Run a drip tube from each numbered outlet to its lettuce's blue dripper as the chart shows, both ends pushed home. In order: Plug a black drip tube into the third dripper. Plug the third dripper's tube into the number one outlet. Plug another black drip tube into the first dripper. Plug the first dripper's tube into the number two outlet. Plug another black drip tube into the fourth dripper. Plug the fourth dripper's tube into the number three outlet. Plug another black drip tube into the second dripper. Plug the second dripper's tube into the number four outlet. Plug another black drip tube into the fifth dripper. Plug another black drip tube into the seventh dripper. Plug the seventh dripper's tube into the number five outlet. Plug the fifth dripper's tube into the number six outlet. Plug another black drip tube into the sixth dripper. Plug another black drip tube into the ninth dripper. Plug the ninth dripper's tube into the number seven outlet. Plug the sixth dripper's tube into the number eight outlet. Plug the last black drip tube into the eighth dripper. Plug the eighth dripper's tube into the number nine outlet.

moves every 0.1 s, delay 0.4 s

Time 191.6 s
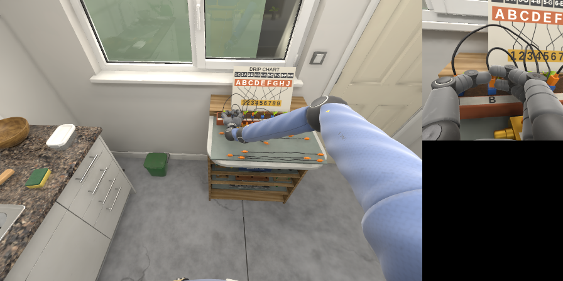C547 R540694500513516598599500486000t500486659i515503659m485514660e595593367

Rt500496500i500506501m500506500
Rt500499500i500501500
Rt500501500
R499498496i500499500
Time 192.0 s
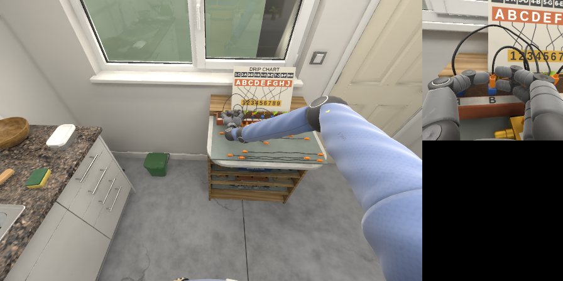C547 R540694500513516598599501486014t500480658i515516659m485518660e595593367

R498497492i500499500
R497495484m500500501
R496494476e509497498
R495493467m500499500
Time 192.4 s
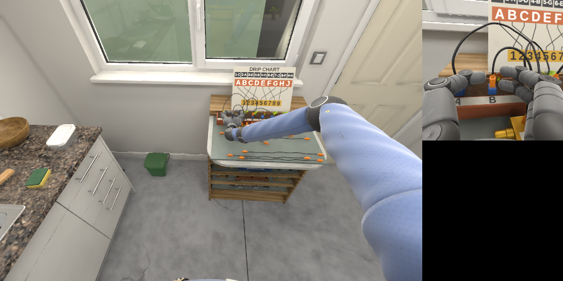C547 R540694500513516598599501486024t500477658i515522660m485523660e595593367

R493494458m500498499
R492494454499499502500
R494494453497498504500
R499492459492496509500m500499500e533480493
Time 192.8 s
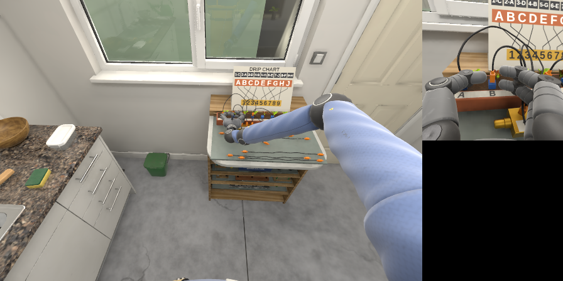C547 R539693493513516598599501486023t500477658i515521660m485523661e598590367

R504490468487493515500e554478483
R509487478482490521500e566472476
R512487485478490524500e564468473
R513487488474492525500e560473470
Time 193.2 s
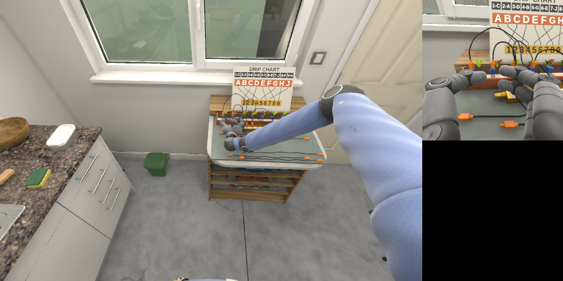C547 R537691475511519597599504488022t500477658i515521660m485522660e604582367

R513489488470494526500e554478469
R514489489467499526500e535474479
R515488489464507522500e517472490
R513490489462514517500
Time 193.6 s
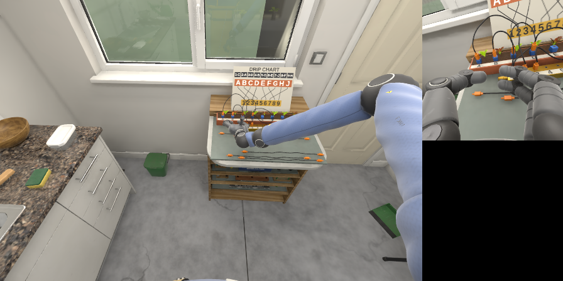C547 R540688464492542590595529495022t500477658i515521660m485521660e627570359

R512492490461519510500
R512492491462523502500
R511492493463526495500
R511495494467530491500e438486536
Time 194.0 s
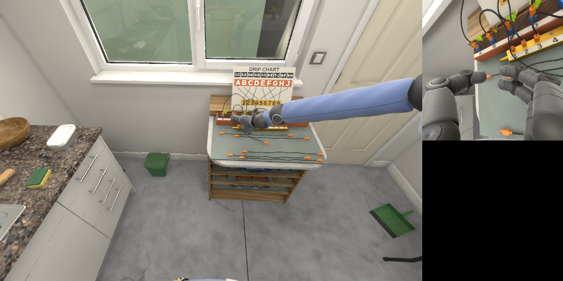C547 R545685459471571564579556475022t500477658i515521660m485521660e643559350

R511495496473533490500
R512496497479536491500
R513498496486540494500
R514500496492543497500
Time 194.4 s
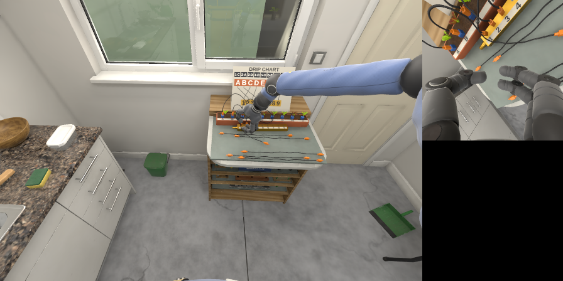C547 R551683454480594528558535426021t500477658i515521660m485521660e632552357

R514500497497545499500
R513500497499545500500
R512500498499544500500e504514498
R511501497499544500500
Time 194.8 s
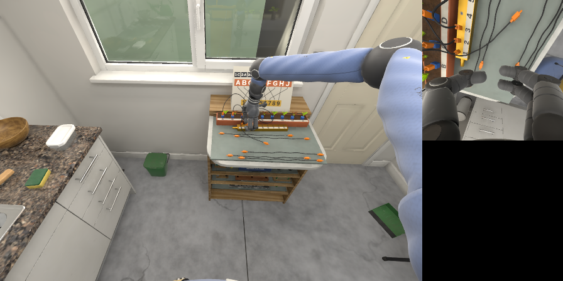C547 R557682452497600503513504401021t500477658i515521660m485521660e616552365

R511501498499544500500
R512501497499544500500
R513501497499545500500
R512501497500545501500e505507498
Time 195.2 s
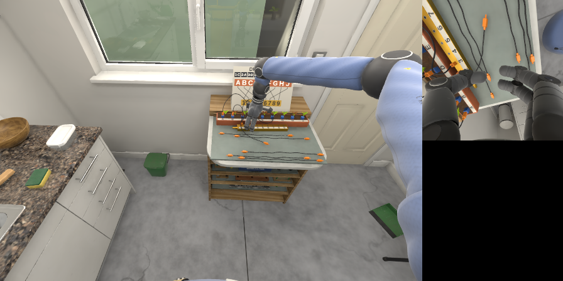C547 R563683452499600502449501414021t500477658i515521660m485521660e618559364

R512502497500544501500e505502497
R512501497500544501500e505507498
R511502497499544501500e503505498
R511502497499544500500e501504499
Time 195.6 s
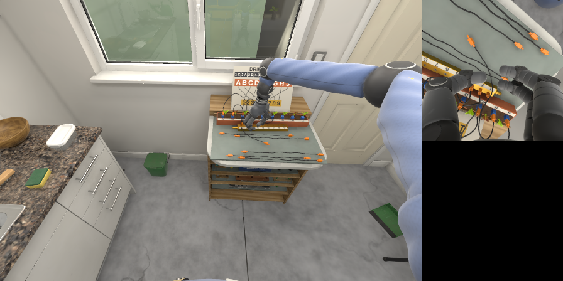C547 R569684451500600501406500465021t500477658i515521660m485521660e623565362

R512501498500544500500e504508497
R512503497500545501500e505508497
R513503497500545501500e504504498
R512503497499544501500e503508497
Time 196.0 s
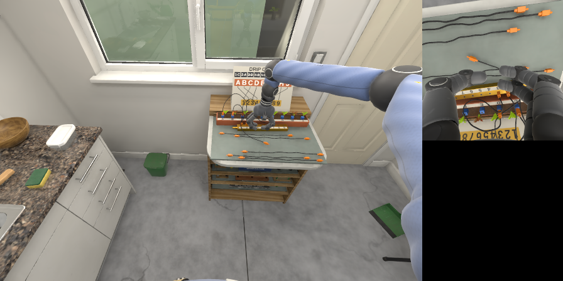C547 R574686450499600501405499530021t500477658i515521660m485521660e626566360

R511504496499544501500e503506497
R512504497500544500500e502504499
R512504498500544500500e503510497
R512505497500542501500e505516495
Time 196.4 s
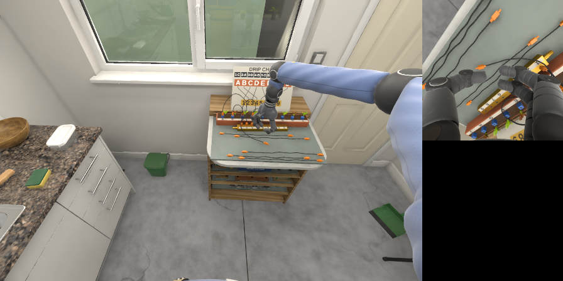C547 R580687450499600502444498583021t500477658i515521660m485521660e630567358

R511504497500538501500e503516497
R507504497500530500500e500513498
R504503498500520500500e498509500
R502500499500512500500
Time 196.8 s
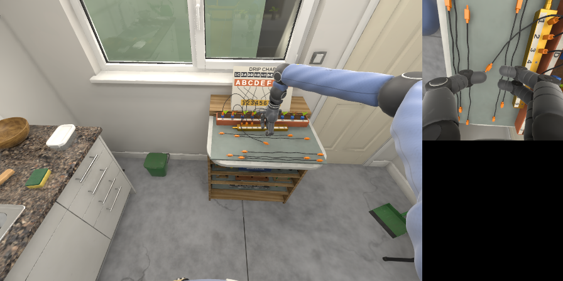C547 R585690449500600501506499600021t500477658i515521660m485521660e633569356

hold
hold
R497508498
R496520498
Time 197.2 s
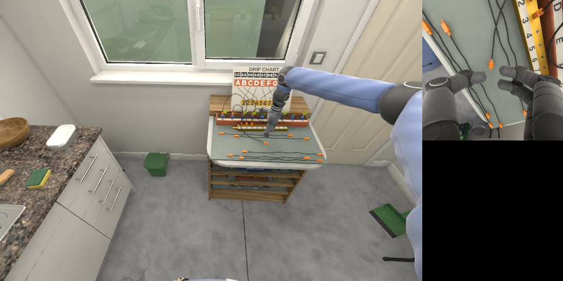C547 R589692448499600501550499587021t500477658i515521660m485521660e634574354

R494532499499500500500
R494538500
R494538498
R496531498500500499500
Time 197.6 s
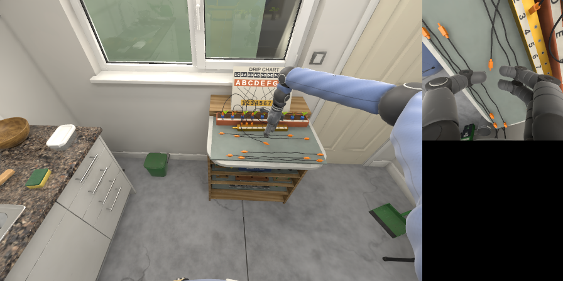C547 R589694448500600501554499584021t500477658i515521660m485521660e634575354

R498520498e487511504
R499511499
hold
hold
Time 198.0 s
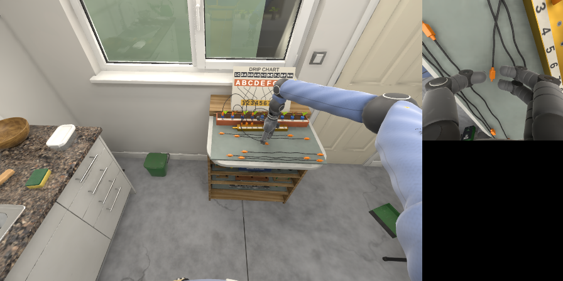C547 R587710448499600500554501584021t500477658i515521660m485521660e629584355

hold
R499500499t500505500i500495500m500495500
R499501499
Ri500495500m500495500
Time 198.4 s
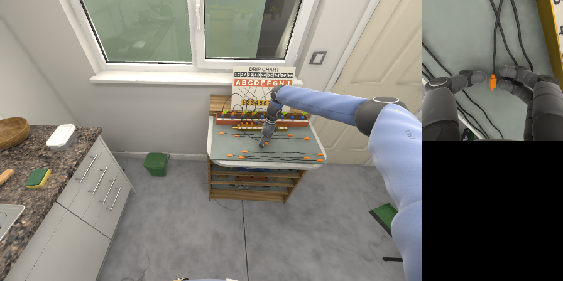C547 R587716448500600500554500584021t500477658i515521660m485521660e626587356

Rt500503500i500495500m500495500
Rt500503500i500495500m500495500
Rt500503500i500495500m500495500
Rt500498500i500495500m500501500
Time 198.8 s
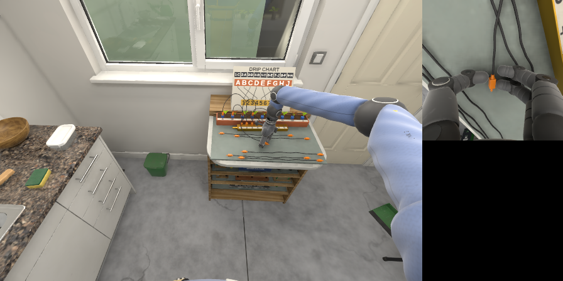C547 R587717448500600500554500584013t500481658i515517660m485517660e626587356

Ri500495500
R499497498i500495500
R499493498i500495500
R499488499i500495500
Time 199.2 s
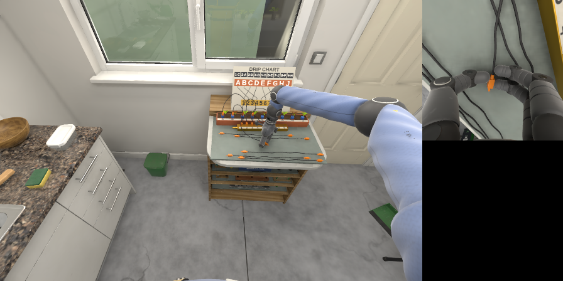C547 R587716448500600500554500584007t500483659i515512660m485513660e626587356

R499484499t500504499i500499499m500498499
R499483499t500508497i500497497m500495498
R499485499
R499490499t500505498i500498499
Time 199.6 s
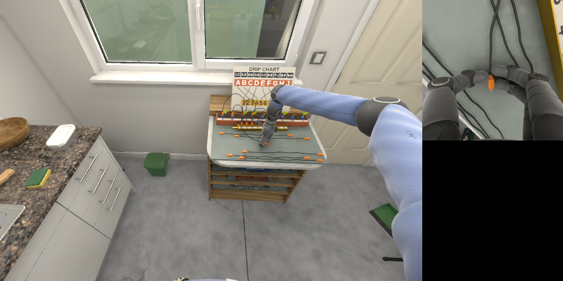C547 R587715448500600500554500584007t500481659i515506660m485515660e626587356

Ri500498499
hold
Ri500497498m500495498
R499498499t500505497
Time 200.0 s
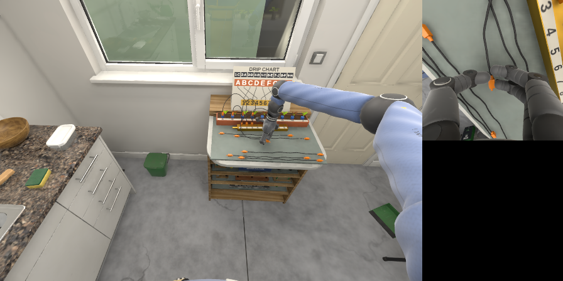C547 R587709448500600500554500584003t500484658i515505659m485515660e628584356

R499495500503501502500m500494498
R497491502507504505500
R496486505512507509500t500506497i500496498
R494482508516510513500m500493497
R492480510521513517500t500508496i500495497e552512456
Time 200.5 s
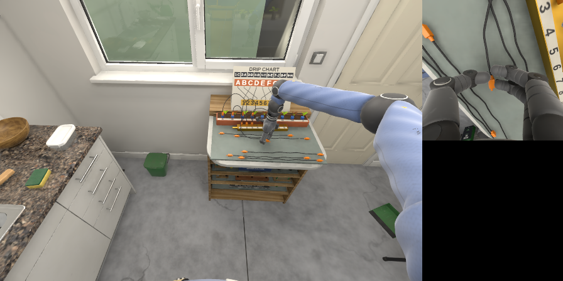C547 R587709448500600500554500584003t500484658i515505659m485514660e628583356

R490480512525515520500i500494497m500492496
R489481512526515521500t500509495m500491496
R489483513526515521500t500509495i500494497
R489486513526515521500e526534455
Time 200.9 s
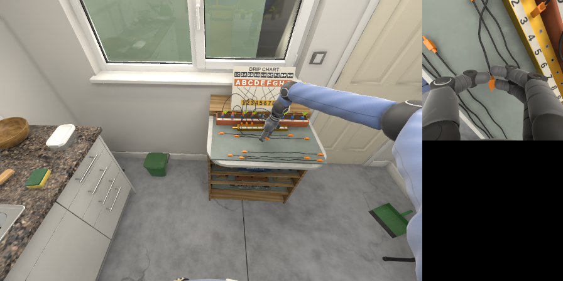C547 R585704451489598516562494578002t500485658i515504659m485514660e642585346

R489490513526515521500e516538461
R489493513527515520500e505544467
R489495513526515520500m500490496
R493499516524514518500
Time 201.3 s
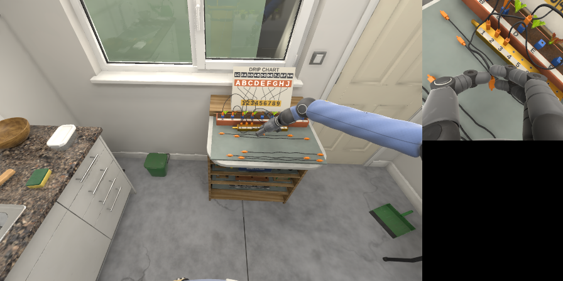C547 R579697458472581552579490560001t500485658i515504659m485514660e661594326

R496502521521512515500
R502506527516508511500e468547501
R507508533511505507500e465544503
R510510532506503504500e467537504
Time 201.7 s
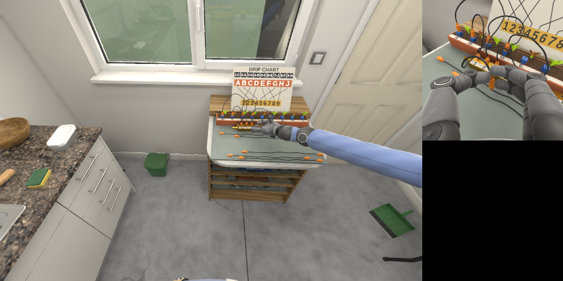C547 R575693466468548582592497538001t500485658i515503659m485514660e664610313

R510509528e472526506
R508506519e479518506
R504504510e485513503
R502501504
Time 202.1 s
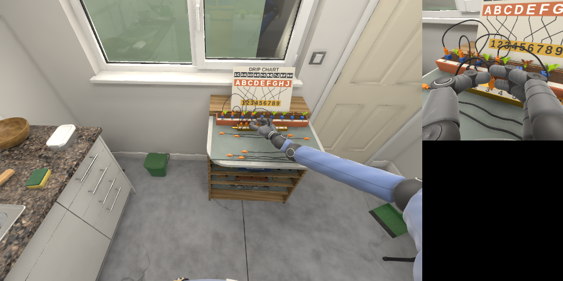C547 R576695478472524593596506527001t500485658i515503659m485514661e653628313

hold
R498499499
hold
hold
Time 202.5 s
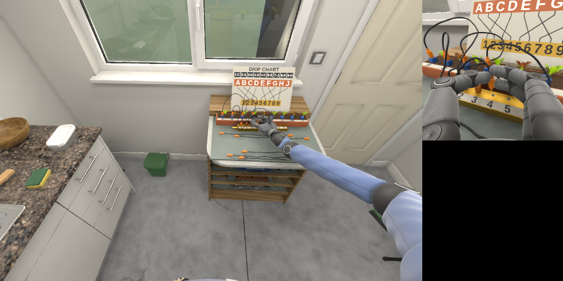C547 R579698487473521594596507527001t500485658i515503659m485514661e644636314

hold
R499502497498502498500t500511494i500492496m500489495
R500506495496503496500t500516491i500489493m500486492
R499507496497503497500t500516490i500489493m500485492
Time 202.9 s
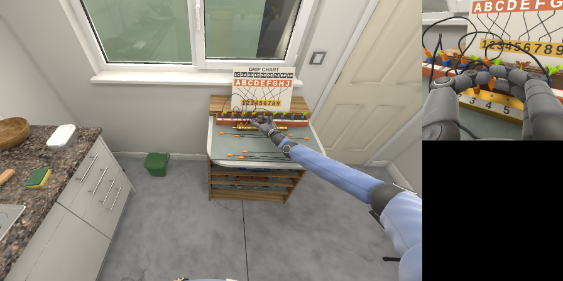C547 R580699488473521594596507526001t500485658i515503659m485514661e644637314

R499506499498502499500t500516490i500489493
R498505500
R500502500m500484492
hold
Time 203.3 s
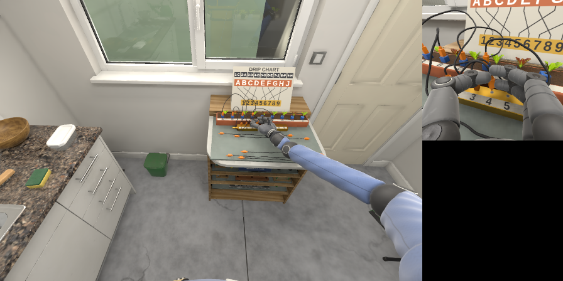C547 R580701487476525594597504523000t500486658i515503659m485514661e644637314

hold
Rt500515491m500485492
Rt500512494i500492496m500488494
R500500497t500510495i500493497m500489495
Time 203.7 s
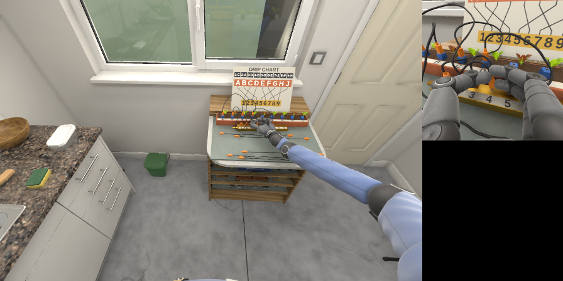C547 R580703487477526594597504522000t500486658i515503659m485514661e643638314

R501501495t500508496i500494497m500491496
R501501494i500495497
R501501495t500507496m500491496
R501501496500500499500i500496497
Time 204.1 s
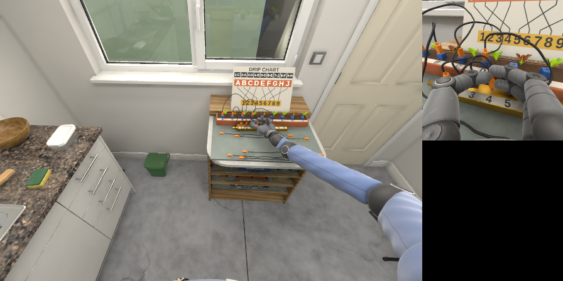C547 R580703487477526594597504522000t500486658i515503659m485514661e643638314

Ri500496498m500492496
Rt500507497
Ri500497498
Rt500509495i500495497m500491495
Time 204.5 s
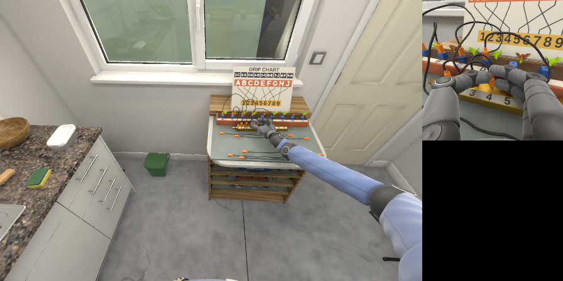C547 R580703486477526594597504522001t500485659i515503660m485514662e644638313

R500501498501500500500t500515490i500490493m500485491
R500500498502500501500t500522484i500484489m500479487
R500502498t500523484i500483489m500479487
R500505498
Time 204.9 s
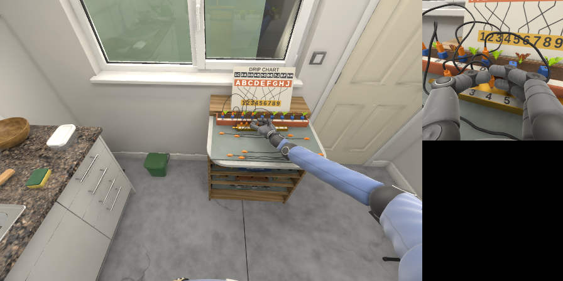C547 R580703486477526594597504522001t500485659i515503660m485514662e644638313

R499509497
R499512497i500484489
R500514498e493504503
R500517498e493504503
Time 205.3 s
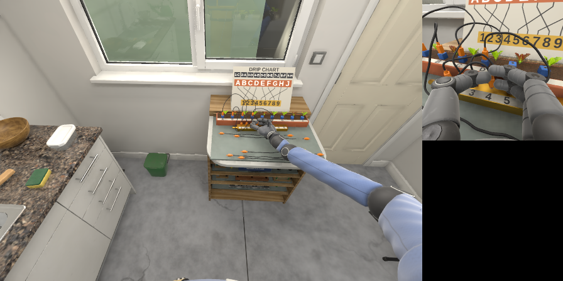C547 R580703486477524594597505522000t500486659i515502659m485513661e643639313

hold
R499512498
R499505497
R499499497
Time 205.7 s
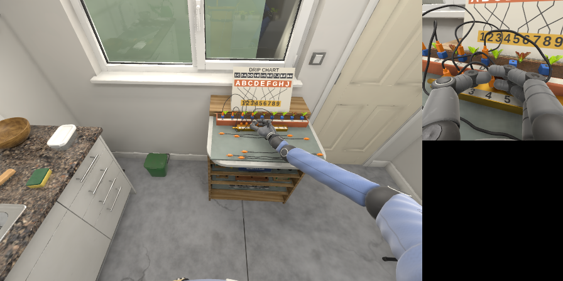C547 R581705487477523595597505522000t500486659i515502659m485513661e642640314

R499498498
hold
hold
R499497498
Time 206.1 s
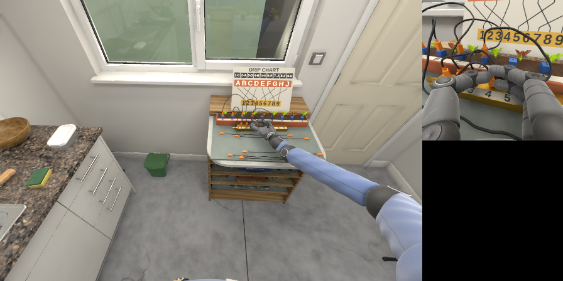C547 R581705487477524594597505522000t500486659i515502659m485513661e642640314

hold
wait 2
Rt500521485i500486490m500481488
Rt500511492i500497495m500491493
Rt500496498i500514500m500504498
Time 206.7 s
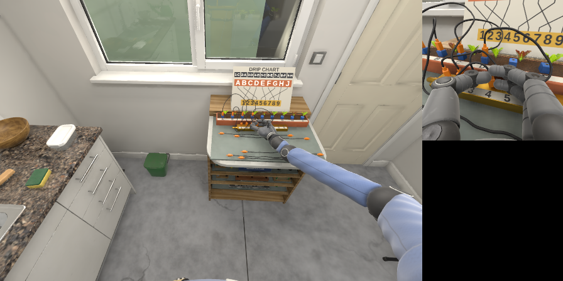C547 R580705485477524594597505522000t500486659i515502659m485513661e642639313

Rt500488501i500522501m500511499
R499497498t500487502i500521502m500511500
Rt500491501i500513502
Rt500497499i500504500m500503500
Rt500499500
Rt500501500i500499500m500499500
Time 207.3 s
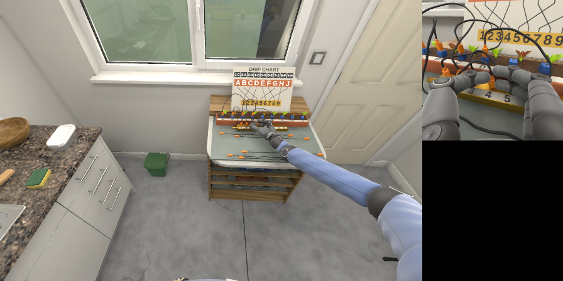C547 R580705485477524594597505522011t500482658i515513659m485517659e643639312

hold
hold
hold
R499498498
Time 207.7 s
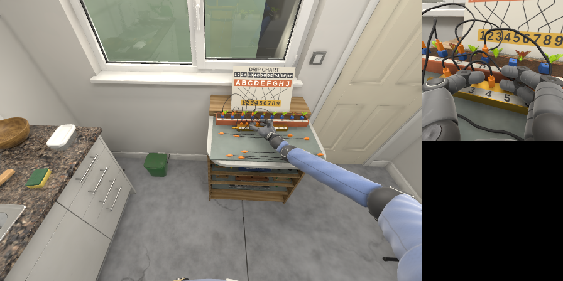C547 R580705485477524594597505522029t500474658i515525660m485525660e643639313

R500498496
R502497491
R504493485500500498500
R508488481499501494500
R513482481498501488500
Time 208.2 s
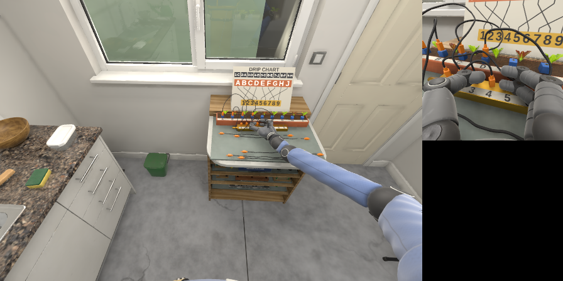C547 R580705485477524594597505522027t500475659i515524660m485524660e643639312

R519478486497501482500e525474497
R525476495495502475500e522468506
R528477505494503471500e515469513
R528481513494502472500e506474518
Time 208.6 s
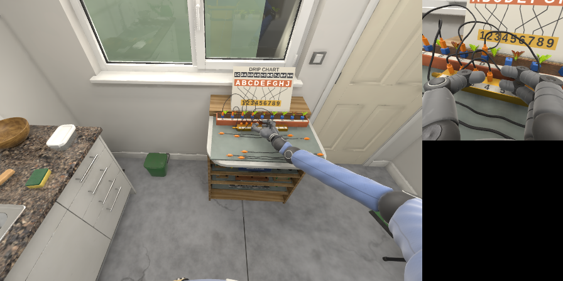C547 R583702479480527594598499521027t500475659i515524660m485524660e648638308

R524486515494502477500e500481518
R517490511496502484500e497488514
R509495506497501491500
R504496502499501496500
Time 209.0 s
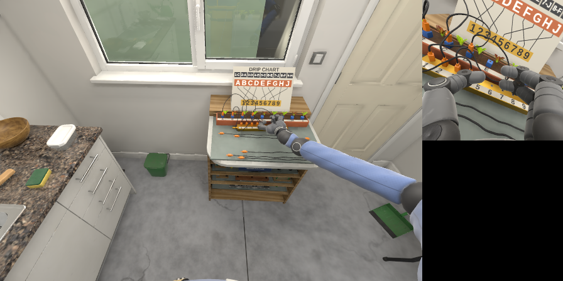C547 R595693478495538593591464520027t500475659i515524660m485524660e657625309

hold
R498498499500500500500
hold
hold
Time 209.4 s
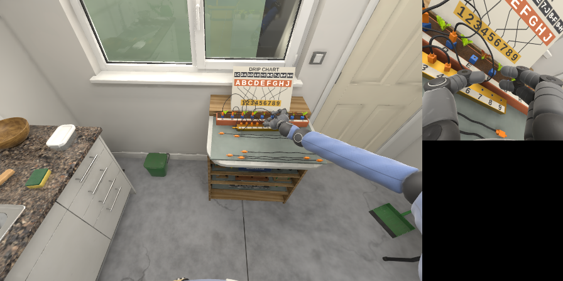C547 R603690483505542590583447521027t500475659i515524660m485524660e658619314

hold
R499501505t500502500i500498500m500498500
R499504513t500502499i500498499
R500507520t500509496i500493497m500493497
R501509523t500501499i500498499m500499499e481504518
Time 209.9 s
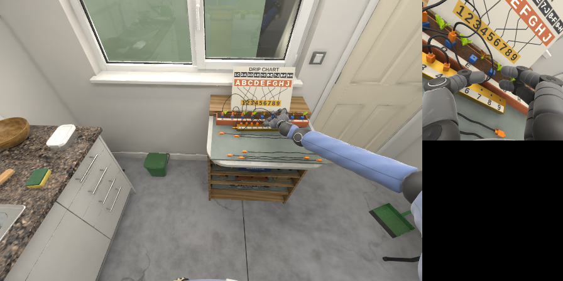C547 R602690483505542590582447520027t500475659i515524660m485524660e657619315

R499507518t500507497i500493498m500493498
R500503511t500498502i500501502m500501502
Rt500503500i500498500m500497500
Rt500497503i500502502m500503502
